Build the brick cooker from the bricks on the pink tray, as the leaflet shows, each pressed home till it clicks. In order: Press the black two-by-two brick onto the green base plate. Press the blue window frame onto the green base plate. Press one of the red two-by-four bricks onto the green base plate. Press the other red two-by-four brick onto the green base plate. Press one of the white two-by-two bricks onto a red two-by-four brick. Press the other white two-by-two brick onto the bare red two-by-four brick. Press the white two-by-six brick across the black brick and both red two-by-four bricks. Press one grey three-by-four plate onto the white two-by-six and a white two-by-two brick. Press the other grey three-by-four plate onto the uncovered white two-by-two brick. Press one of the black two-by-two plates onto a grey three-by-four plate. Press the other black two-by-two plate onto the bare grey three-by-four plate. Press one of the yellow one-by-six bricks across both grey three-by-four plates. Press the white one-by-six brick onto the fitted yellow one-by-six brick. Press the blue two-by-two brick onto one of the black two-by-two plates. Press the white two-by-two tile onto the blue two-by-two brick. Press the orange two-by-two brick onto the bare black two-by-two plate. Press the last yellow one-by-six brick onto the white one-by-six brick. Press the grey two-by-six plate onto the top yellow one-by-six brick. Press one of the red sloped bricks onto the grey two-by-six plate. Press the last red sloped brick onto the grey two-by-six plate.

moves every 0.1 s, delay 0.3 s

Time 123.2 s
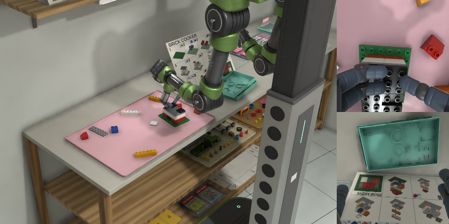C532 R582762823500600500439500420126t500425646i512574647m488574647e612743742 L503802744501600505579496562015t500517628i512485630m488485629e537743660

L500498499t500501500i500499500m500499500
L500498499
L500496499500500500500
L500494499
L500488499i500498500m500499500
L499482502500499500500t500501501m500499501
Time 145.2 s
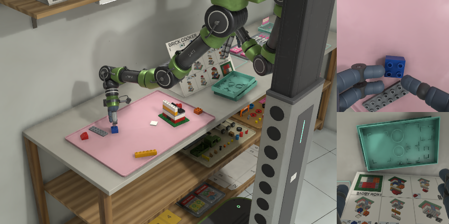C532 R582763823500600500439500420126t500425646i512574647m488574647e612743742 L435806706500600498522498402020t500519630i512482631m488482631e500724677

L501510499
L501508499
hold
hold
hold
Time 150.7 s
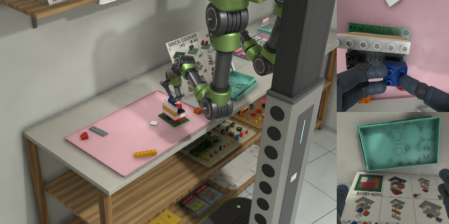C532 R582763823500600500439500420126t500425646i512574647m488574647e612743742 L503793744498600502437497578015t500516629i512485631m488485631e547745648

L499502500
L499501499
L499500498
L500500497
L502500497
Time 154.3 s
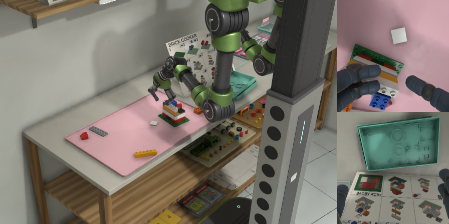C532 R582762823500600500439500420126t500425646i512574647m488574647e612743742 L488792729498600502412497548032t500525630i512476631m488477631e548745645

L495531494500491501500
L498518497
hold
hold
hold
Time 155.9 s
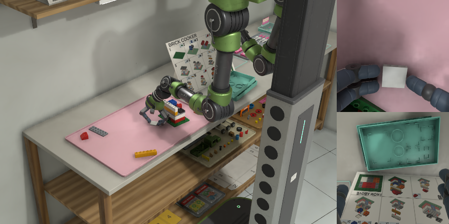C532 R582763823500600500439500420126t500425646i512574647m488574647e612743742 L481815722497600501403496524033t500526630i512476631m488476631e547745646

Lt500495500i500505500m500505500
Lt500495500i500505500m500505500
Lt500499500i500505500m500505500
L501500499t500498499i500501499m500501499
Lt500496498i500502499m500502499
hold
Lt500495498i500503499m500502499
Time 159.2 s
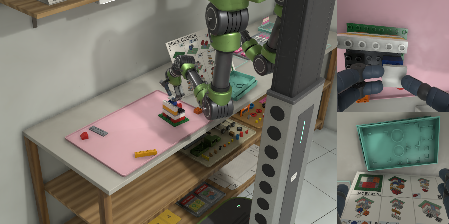C532 R582763823500600500439500420126t500425646i512574647m488574647e612743742 L503792744497600504437495578021t500519628i512481630m488481630e547745648

L500505500
hold
L499501500
L499501498
L500501497
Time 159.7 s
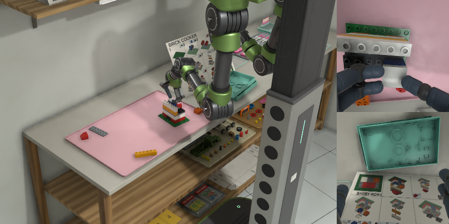C532 R582763823500600500439500420126t500425646i512574647m488574647e612743742 L503795744498600504437496578021t500519628i512481630m488481630e547745647

L501500497
L502500498
L503501500
L502501500
L500501499
hold
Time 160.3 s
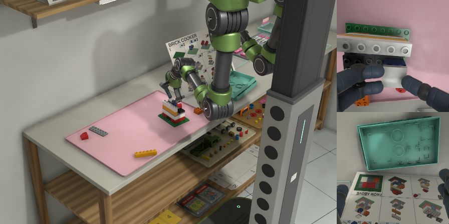C532 R582763823500600500439500420126t500425646i512574647m488574647e612743742 L503795743498600504437496578021t500519628i512481630m488481630e547745647

hold
Lt500497499
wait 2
L500504499t500494497i500504499m500504499
L500506499t500489494i500507497m500507497
L500509498t500488493i500509497m500509497
L500511498
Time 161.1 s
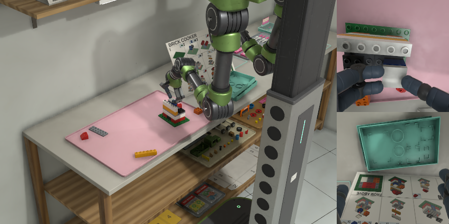C532 R582763823500600500439500420126t500425646i512574647m488574647e612743742 L503795744498600504437496578021t500519628i512481630m488481630e547745647

L500512498
L501512497
hold
hold
hold
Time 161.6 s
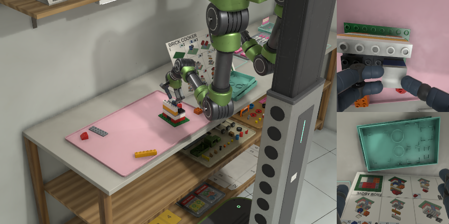C532 R582762823500600500439500420126t500425646i512574647m488574647e612743742 L503796744497600504437495578021t500519628i512481630m488481630e547745647

L500505498t500491496i500507498m500507498
L500499499t500497499i500503500m500503500
L500498499t500501500i500499500m500499500
Lt500502500i500498500m500498500
L500496499
L500493499
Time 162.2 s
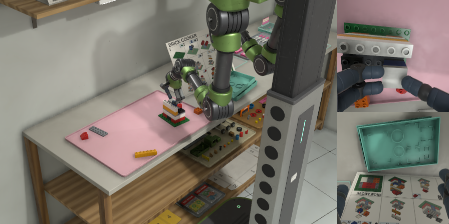C532 R582763823500600500439500420126t500425646i512574647m488574647e612743742 L503796744497600504437495578021t500519628i512481629m488481630e547745647

L501486499t500501501i500499501m500498501
L505481500500499500500t500502501i500499501
L523485503
L545494506499497499500t500497501i500503500m500503500
L564511509499496499500t500498500i500502500m500502500
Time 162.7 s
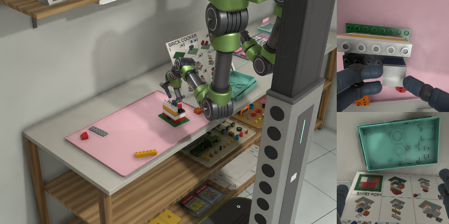C532 R582763823500600500439500420126t500425646i512574647m488574647e612743742 L503794744498600504437496578025t500521628i512479630m488479630e547745647

L572523510499494499500t500498501i500503500m500503500
L567532509499494499500t500498499i500502499m500502499
L557534508499494499500t500493497i500505498m500505498
L540531505t500499500i500501500m500501500
L525524502499497499500t500497499i500503500m500503500
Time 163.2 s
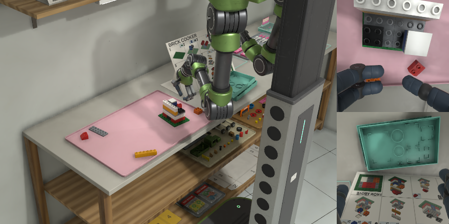C532 R582763823500600500439500420126t500425646i512574647m488574647e612743742 L519794746498600503434497575023t500520629i512481630m488480630e548745647

L512515500t500503502i500498501m500499501
L505507500500499500500m500499501
Li500498501
hold
hold
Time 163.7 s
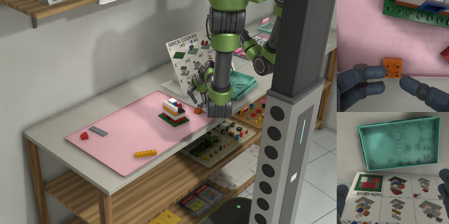C532 R582763823500600500439500420126t500425646i512574647m488574647e612743742 L535805749499600501430498571016t500517628i512484630m488483630e548745649

hold
L501504499
L501509499501499499500
L501513499
L501513499
L500511499
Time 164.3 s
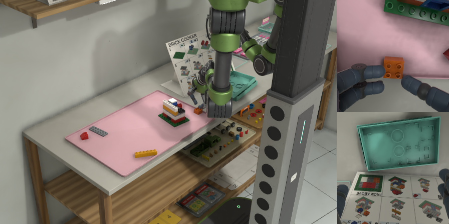C532 R582763823500600500439500420126t500425646i512574647m488574647e612743742 L536806749499600501429498571020t500519629i512482631m488482630e548745650

L500508499
hold
hold
hold
L501500499t500496500i500504500m500504500
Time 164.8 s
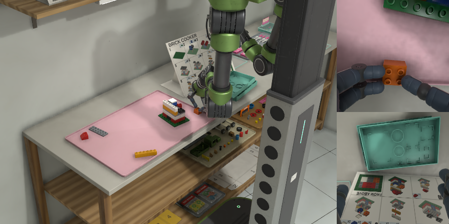C532 R582763823500600500439500420126t500425646i512574647m488574647e612743742 L536811749499600502429498570020t500519629i512482631m488482630e548745650

Lt500495500i500505500m500505500
Li500505500
Lt500498499i500501499m500501499
Lt500496497i500502498m500503498
hold
Lt500496498i500503499
Li500503499m500503499
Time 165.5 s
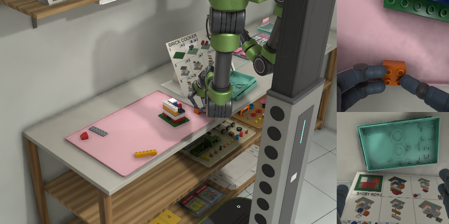C532 R582763823500600500439500420126t500425646i512574647m488574647e612743742 L536811749499600502429498570018t500518630i512483631m488484631e548745650

Lt500496499m500504499
Lt500495498i500504499
Li500504498m500504498
L500499499m500505498
L500492499
L498483497
L488469490500503500500
L476459481500506500500
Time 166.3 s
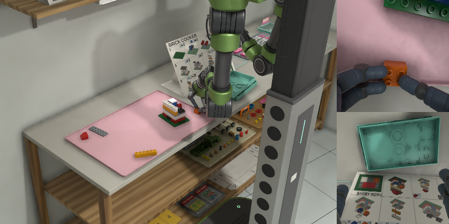C532 R582763823500600500439500420126t500425646i512574647m488574647e612743742 L536811749499600502429498570015t500516629i512485630m488485631e548745650

L462456470500508500500t500494497
L453460463500508500500i500505498
L452469461501507500500t500493496m500506497
L455479464t500492496i500506498
L466490473t500492495
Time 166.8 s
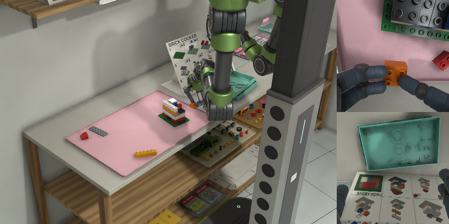C532 R582763823500600500439500420126t500425646i512574647m488574647e612743742 L528798743500600502433499574015t500516629i512485630m488485631e548745644

L477499482500501501500
L488503490i500506497
hold
hold
hold
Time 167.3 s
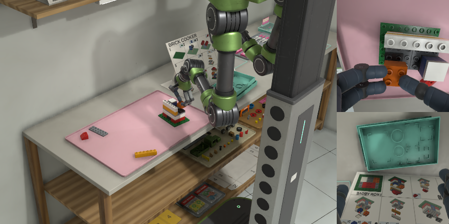C532 R582763823500600500439500420126t500425646i512574647m488574647e612743742 L514792732500600503437498577015t500516629i512485631m488485631e551745635

hold
L501503498500500501500
L502506498500500502500
L502508498
L501507498
L500504499
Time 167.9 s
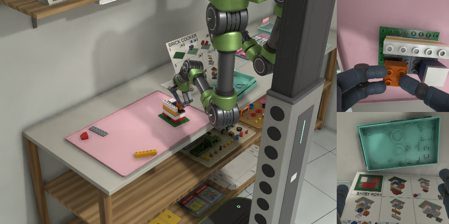C532 R582763823500600500439500420126t500425646i512574647m488574647e612743742 L513793731499600502437498578015t500516629i512485631m488485631e551745634

L500502500
L499501499
L499500498
L500500497
L502500497
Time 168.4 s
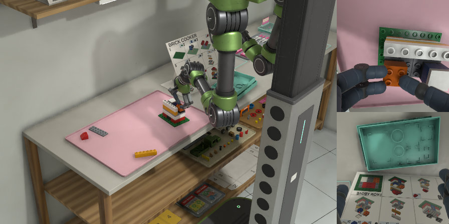C532 R582763823500600500439500420126t500425646i512574647m488574647e612743742 L513795731498600502437497578015t500516629i512485630m488485630e551744634

L503500499
L503500500
L502501500
L500502500
L499503499
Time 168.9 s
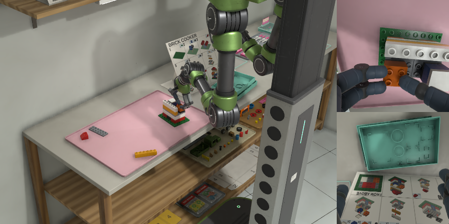C532 R582763823500600500439500420126t500425646i512574647m488574647e612743742 L513795731498600502437497578015t500516629i512485630m488485630e552744633

L499505499
L500508499
L500510498
L500511498
L500510498
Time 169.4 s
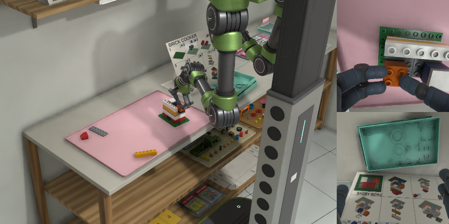C532 R582763823500600500439500420126t500425646i512574647m488574647e612743742 L513796731498600502437497578015t500516629i512485630m488485630e551744634

hold
hold
hold
L500504498t500494498i500505499m500505499
L500499498t500498500i500502500m500502500
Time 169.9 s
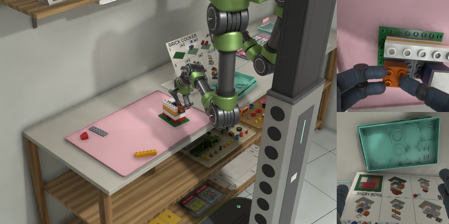C532 R582762823500600500439500420126t500425646i512574647m488574647e612743742 L513797731497600503437496578015t500516627i512484629m488484629e552744634

L500498499t500501500i500499500m500499500
L500498499
L500496499
L500494499
L500488498501499500500
L499482497502496500500t500501501i500499501m500499501
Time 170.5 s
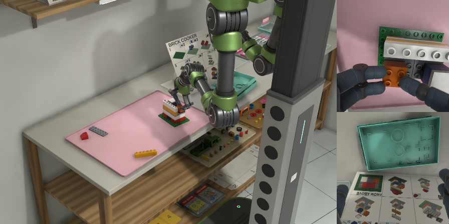C532 R582763823500600500439500420126t500425646i512574647m488574647e612743743 L513797731498600502437497578016t500517628i512484629m488483630e551745634

L496481491505484501500
L492484483507470501500t500504502i500497501m500497501
L489490476509458501500
L486494473511451500500
L486498472512448500500
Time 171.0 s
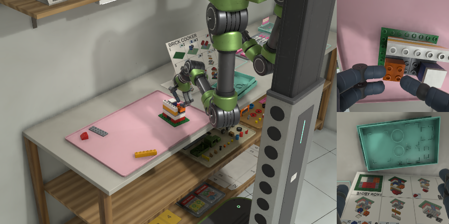C532 R582763823500600500439500420126t500425646i512574647m488574647e612743742 L513792730497600505431495572018t500518628i512483630m488483630e552744633

L485500472513447499500
L486501473513446498500
L486502474514446497500
L487502475514446496500
L487503475514447496500
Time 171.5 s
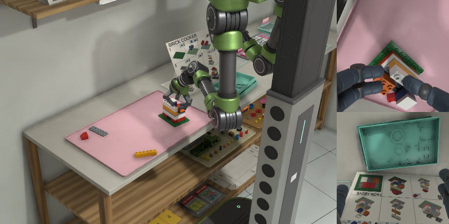C532 R582763823500600500439500420126t500425646i512574647m488574647e612743742 L507790720491598516402489514024t500521630i512481631m488480631e553743626

L488503475515447495500
L488504476516447494500
L488504476517448493500
L489504477517448493500
L489504477518449492500
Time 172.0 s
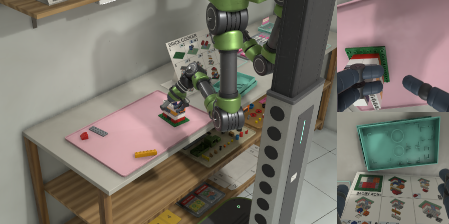C532 R582763823500600500439500420126t500425646i512574647m488574647e612743742 L502791710482595526417499444024t500521630i512481631m488480631e555743624

L489504477519449491500
L489504477520449490500
L489504477520449490500
L489504478520449489500
L489504478520450488500
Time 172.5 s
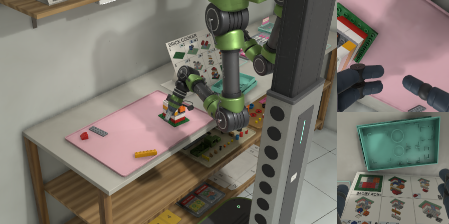C532 R582763823500600500439500420126t500425646i512574647m488574647e612743742 L497793702471590533473525407024t500521630i512480631m488480631e558742624

L489504478520450487500
L489505478519450486500
L489505478518450485500
L489505478518450484500
L489505478517450483500
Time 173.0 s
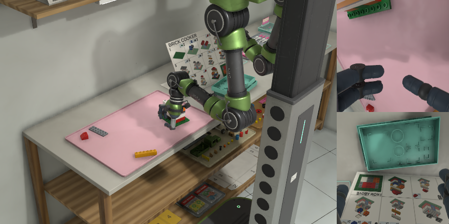C532 R582763823500600500439500420126t500425646i512574647m488574647e612743742 L493794693462586534540548422024t500521630i512480631m488480631e565742625

L489504478516450483500
L488504479514450482500
L488504479513450481500
L488505479512450481500
L488506479511450481500
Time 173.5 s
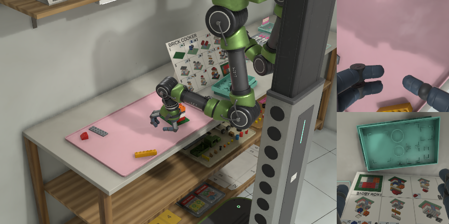C532 R582763823500600500439500420126t500425646i512574647m488574647e612743742 L488797685460587527586546479024t500521630i512480631m488480631e571741631

L487506479509449481500
L487506478508449481500
L488506478507448482500
L488506479506450484500
L492505484504463488500
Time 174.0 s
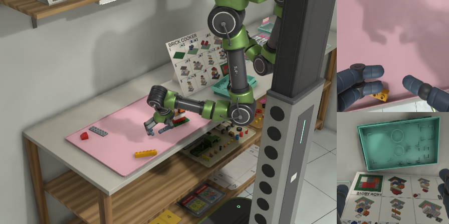C532 R582763823500600500439500420126t500425646i512574647m488574647e612743742 L483799677468594516586521546024t500521630i512480631m488480631e570742638

hold
hold
L500500498
hold
hold
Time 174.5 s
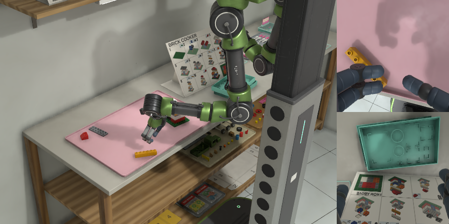C532 R582763823500600500439500420126t500425646i512574647m488574647e612743742 L480801670479597508553504584024t500521630i512480631m488480631e568743642

L496502493500484495500
L491505486501469490500
L488508480501455486500
L487510477501451486500
L488511478500453488500
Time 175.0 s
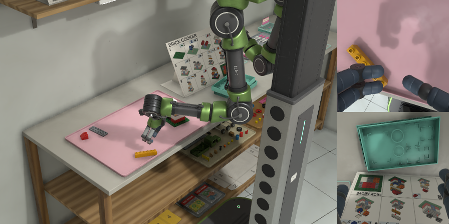C532 R582763823500600500439500420126t500425646i512574647m488574647e612743742 L480801669481598507547503588024t500521630i512480631m488480631e568743642

L489511481500459490500
L492510487500469492500
L495508491499479495500
L498506495499488497500
hold
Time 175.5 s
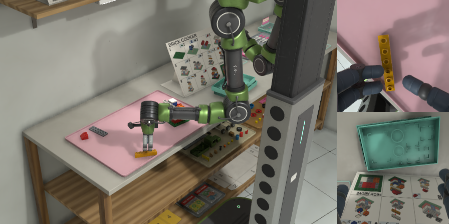C532 R582763823500600500439500420126t500425646i512574647m488574647e612743742 L475806661497600501488499599024t500521630i512480631m488480631e565743644

hold
hold
hold
L500505499
L500510499
L500514498
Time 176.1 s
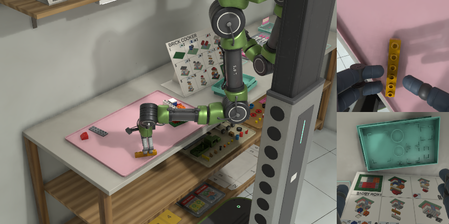C532 R582763823500600500439500420126t500425646i512574647m488574647e612743742 L474808660500600500474500596024t500521630i512480631m488480631e565744644

L501514499
L501512499501499501500
L501509499
hold
L500502499500500500500
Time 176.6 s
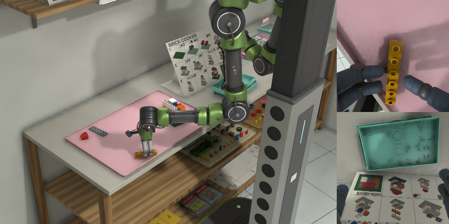C532 R582763823500600500439500420126t500425646i512574647m488574647e612743742 L474812660500600500474500596024t500521630i512480631m488480631e564744644

hold
Lt500496500i500504500m500504500
Lt500495500i500505500m500505500
Lt500495500i500505500m500505500
Lt500495500i500505500m500505500
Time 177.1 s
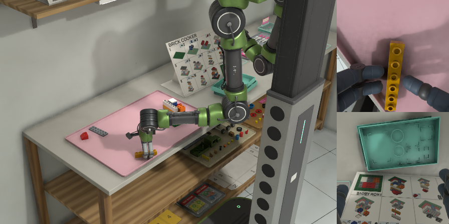C532 R582763823500600500439500420126t500425646i512574647m488574647e612743742 L474814659500600500473500596024t500521630i512481631m488480631e564744644

Lt500495500i500505500m500505500
Lt500499500i500501500m500501500
Lt500495497i500504498m500504498
Lt500490492i500507495m500507495
Lt500486490i500511494m500511494
Li500510494m500510494
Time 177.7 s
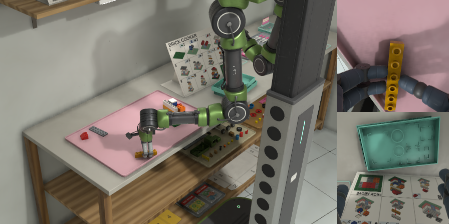C532 R582763823500600500439500420126t500425646i512574647m488574647e612743742 L474813659500600500473500596012t500515630i512486631m488486631e564744644

Lt500488493i500511495m500511495
hold
hold
L501491500
L502483503500502500500
L507473517500509500500
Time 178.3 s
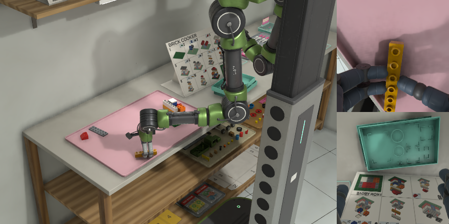C532 R582763823500600500439500420126t500425646i512574647m488574647e612743742 L474814659500600500473500596010t500513628i512487630m488487630e564744644

L513467533499517500500
L518466548498525500500
L522468558498530500500
L524471563498533500500
L525474565498534500500
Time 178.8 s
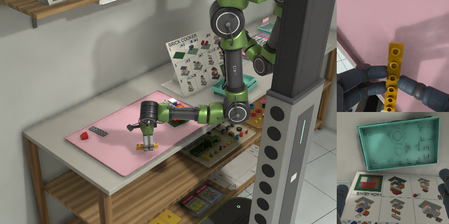C532 R582763823500600500439500420126t500425646i512574647m488574647e612743742 L476806665500600500483500599010t500513628i512487630m488487630e565744643

L526476566498534501500
L526478567498534501500
L527479569499534500500
L526480570499533500500t500489495i500511494m500511494
L527482571499532500500
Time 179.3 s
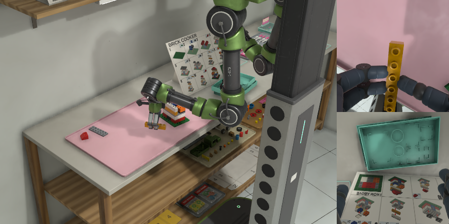C532 R582763823500600500439500420126t500425646i512574647m488574647e612743742 L485795690498600496527505596010t500513628i512487630m488487630e560744639

L527484570499530501500
L525488566499526501500
L522492557499521500500
L517498543499515500500
L512503528500510500500
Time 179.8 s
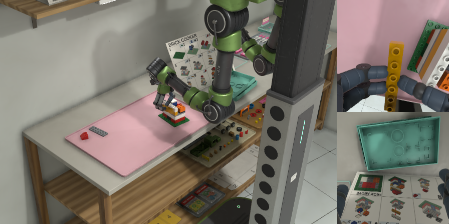C532 R582763823500600500439500420126t500425646i512574647m488574647e612743742 L494788717494600494564508576010t500514629i512487630m488487630e547745645

L507504515
hold
hold
hold
hold
